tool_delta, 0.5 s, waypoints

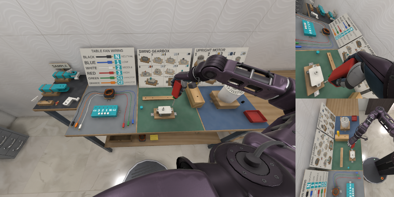R 153 375 359, 0 100 1, -59 -1 80, 36, tips 11 14 104, 19 62 105, 3 62 105, -11 63 102, -23 57 92. Base. Head -17 52. Camera 1450, 0 79 61, 100 0 0

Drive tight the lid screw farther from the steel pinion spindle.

R507493507501501500485t503542482i498476492m501486496r501492499l500500500 B500500500
